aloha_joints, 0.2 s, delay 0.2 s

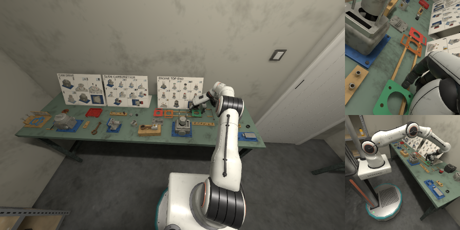R joints 13 67 52 12 87 -141, 746 -25 839, -1 -1 -100, 4 100 -1, 53, tips 21 15 177, 21 116 178, 9 62 97, -14 58 87, -30 57 79. Torso joints 571. Base. Head 3 49. Camera 20 160 1634, 65 3 -76, 5 -100 0
[0.219, 1.162, 0.909, 0.212, 1.517, -2.453, 0.39, 0.021, 0.015, 0.177, 0.021, 0.116, 0.178, 0.009, 0.062, 0.097, -0.014, 0.058, 0.087, -0.030, 0.057, 0.079, 0.571, 0.000, 0.000, 0.000, 0.053, 0.862]

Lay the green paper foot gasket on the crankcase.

[0.208, 1.001, 1.033, 0.271, 1.440, -2.279, 0.28, 0.021, 0.019, 0.176, 0.021, 0.113, 0.178, 0.009, 0.062, 0.097, -0.014, 0.058, 0.087, -0.030, 0.057, 0.079, 0.571, 0.000, 0.000, 0.000, 0.053, 0.862]
